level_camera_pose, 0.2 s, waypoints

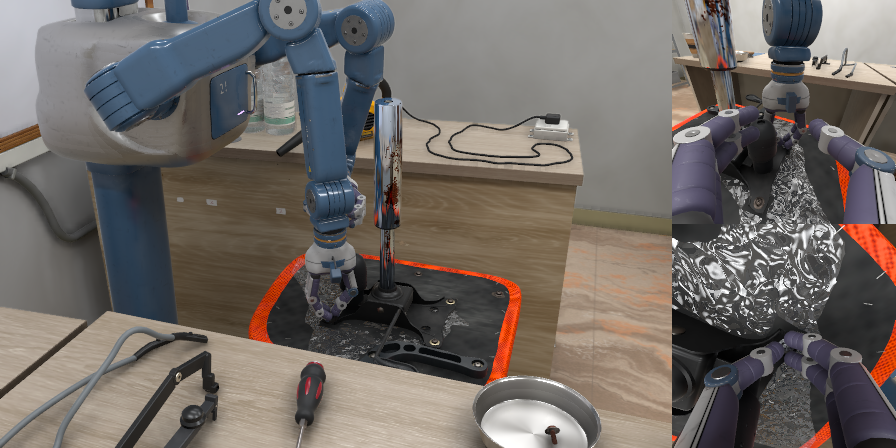R -21 701 1121, -1 100 3, -98 0 -19, 0, tips 0 -9 145, 12 8 147, -12 7 147. L -12 566 1248, -3 14 -99, -100 0 3, 50, tips 0 34 145, 12 -33 147, -12 -33 147. Camera 1364, -1 42 91, 100 2 0
R495675530499600503402500481000t500500500i500500500m500500500 L497642562497514401400500503050t500500500i500500500m500500500

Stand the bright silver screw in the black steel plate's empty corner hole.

Rt500503499i500497499m500497499 L497641562497514401400500503050
